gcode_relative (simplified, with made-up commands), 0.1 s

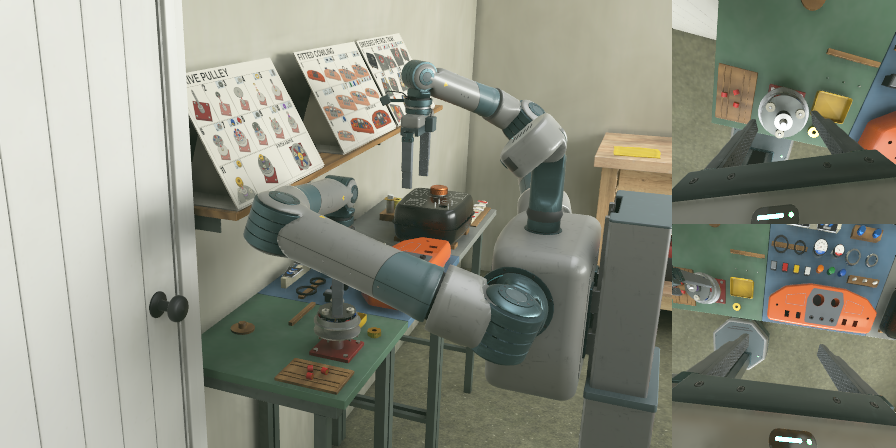R 432 -403 1155, 0 0 -100, 0 -100 0, 128. L 508 -80 931, 0 0 -100, 38 -93 0, 101. Camera -115 1371 1632, 38 -87 -31, -92 -40 0

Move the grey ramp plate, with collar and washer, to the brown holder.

T2 G91 G1 X-0.3 Y-0.2 Z-2.1 A0.3 B0.1 C0.3 S100.7
